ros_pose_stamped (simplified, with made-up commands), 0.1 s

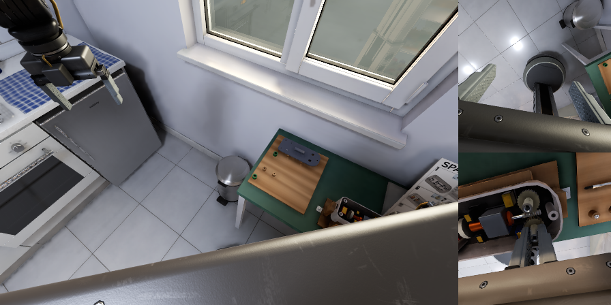R 139 -550 117, 0 0 -100, -69 -72 0, 11. L 531 253 481, 0 0 -100, 0 -100 0, 110. Base. Camera 119 -13 799, 54 -10 -84, -18 -98 0
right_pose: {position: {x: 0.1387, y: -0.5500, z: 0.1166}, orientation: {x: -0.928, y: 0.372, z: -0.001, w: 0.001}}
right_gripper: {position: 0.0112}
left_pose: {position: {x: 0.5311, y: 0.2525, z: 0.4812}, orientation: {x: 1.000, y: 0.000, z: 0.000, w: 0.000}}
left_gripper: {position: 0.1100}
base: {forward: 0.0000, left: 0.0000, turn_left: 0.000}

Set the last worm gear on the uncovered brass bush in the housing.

right_pose: {position: {x: 0.1388, y: -0.5501, z: 0.1169}, orientation: {x: -0.928, y: 0.372, z: -0.001, w: 0.001}}
right_gripper: {position: 0.0143}
base: {forward: 0.0000, left: -0.0001, turn_left: 0.000}
